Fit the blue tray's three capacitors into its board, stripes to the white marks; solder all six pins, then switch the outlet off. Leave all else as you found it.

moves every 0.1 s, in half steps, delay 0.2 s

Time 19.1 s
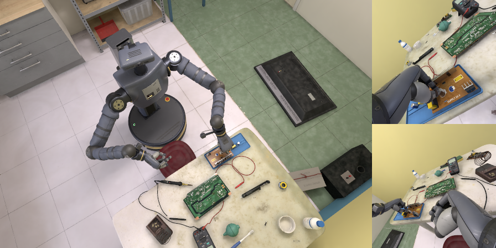C568 R465805326582542539540508409000t521544580i518548625m506544575r490540566l478539560e348827342 L543830342503600494449507586000t515461625i517450625m507457571r490460563l479461557e539813441

L506536499t501493498i501503499l500500501e502510508
L509546499t501495498i501502499
R505504497501500502500 L511556498t501497499i501500500r500500501l500500501
L510558497t501495498i501503499
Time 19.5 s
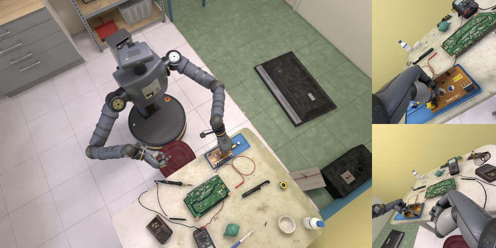C568 R465805327582542539540507409000t521544580i518548625m506544575r490540566l478539560e348827342 L542830342504600492449508586000t514460624i517449625m507457572r490460564l479461558e539813442

L510556497t501490497i501508497m500500499r500500499l500500499
R508506491 L508538498m500500497r500500497l501500497
L505516497504500500500i501506497
L505498497t501493498i501505498m500500497r500500497l501499498
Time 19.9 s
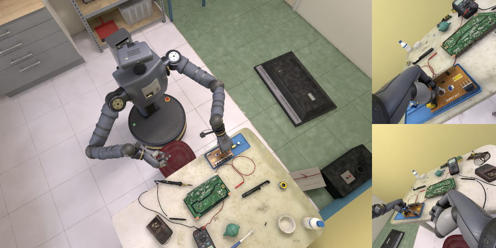C568 R465805327582542539540507409000t521544580i518548625m506544575r490540566l478539560e348827341 L542830342503600493449508586000t514459624i518450625m507457571r490460563l479461557e539813441

L505482501t501493497i500503498
L520466511500500500500t501498498i500497500m499500500r500499500
L540462521501500502500t500510500i499485502m500500504r500500502l500500502
L567478533504500502500t500517500i498477502m500500506l500501504
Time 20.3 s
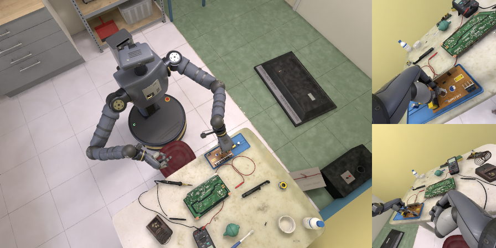C568 R465806326582542539540508409000t521544580i518548625m506544575r490540566l478539560e348827341 L544827343503600494449506586000t514461624i518451625m506457568r490460561l479460555e540811441

L587496542506500503500i497477501r500500502l500501504
L595502549506500503500t500509500i498488498r500500502l500500502
L589502546505500504500t501502500i499497498r500500502l500500501
L555500528504500502500r500500502e509490520
